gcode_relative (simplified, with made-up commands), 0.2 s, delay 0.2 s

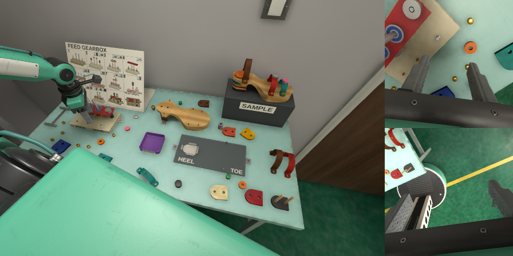R 495 -413 522, 0 0 -100, 0 -100 0, 110. L 357 629 127, 1 1 -100, -66 -75 -1, 55. Base. Head 27 52. Camera 120 34 659, 55 28 -79, 46 -89 0

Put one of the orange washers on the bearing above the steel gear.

T2 G91 G1 X-11.8 Y-9.0 Z-23.5 A-0.3 B-0.4 C0.7 S54.7
